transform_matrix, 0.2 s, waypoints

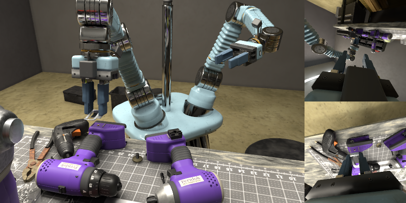R 491 -532 107, 15 -14 -98, 69 72 0, 25. L 445 -83 150, 4 -98 -21, 100 4 0, 50. Camera 1037 -686 366, -80 45 -40, 49 87 -1
right matrix: -0.707 0.692 0.147 0.491 0.677 0.722 -0.140 -0.532 -0.203 0.000 -0.979 0.107; gripper: 0.025
left matrix: -0.006 0.999 0.039 0.445 0.209 0.039 -0.977 -0.083 -0.978 0.003 -0.209 0.150; gripper: 0.050

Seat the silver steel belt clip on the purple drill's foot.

right matrix: -0.708 0.691 0.147 0.491 0.676 0.723 -0.139 -0.532 -0.203 0.001 -0.979 0.093; gripper: 0.000
left matrix: -0.006 0.999 0.039 0.446 0.209 0.039 -0.977 -0.083 -0.978 0.003 -0.209 0.150
